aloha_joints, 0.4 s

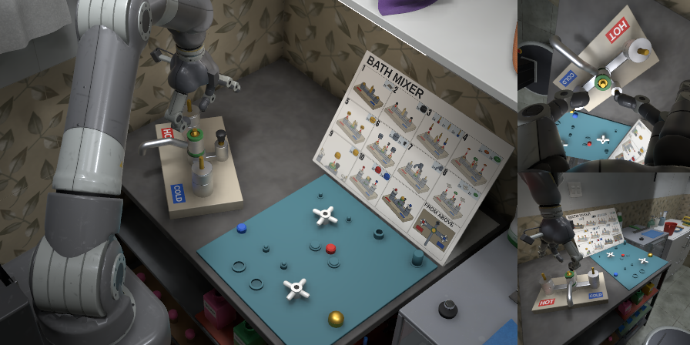R joints -41 47 -6 80 -11 62 2, 572 398 168, 0 1 -100, 96 27 0, 44, tips 0 -35 157, 30 124 157, 0 32 160, -30 124 157. Torso joints 878. Base. Camera -219 -719 1343, 47 53 -71, 75 -66 0
[-0.723, 0.820, -0.099, 1.399, -0.195, 1.079, 0.029, 0.29, 0.000, -0.035, 0.157, 0.030, 0.124, 0.157, 0.000, 0.032, 0.160, -0.030, 0.124, 0.157, 0.878, 0.000, 0.000, 0.000]

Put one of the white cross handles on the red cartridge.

[-0.723, 0.815, -0.100, 1.394, -0.200, 1.096, 0.023, 0.29, 0.000, -0.035, 0.157, 0.030, 0.125, 0.157, 0.000, 0.033, 0.160, -0.030, 0.124, 0.157, 0.878, 0.000, 0.000, 0.000]
